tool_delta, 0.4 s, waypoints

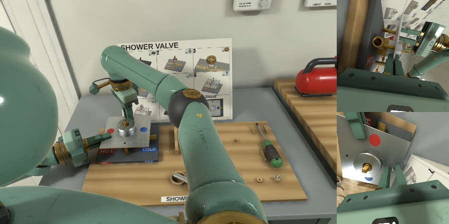R -160 508 630, 1 100 0, -53 1 85, 17. L -218 523 542, 90 0 43, 0 -100 0, 4. Base. Camera 599, -3 62 78, 100 5 0

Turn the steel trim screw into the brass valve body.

R501500500500500398500 L500500500500500500496 B500500500
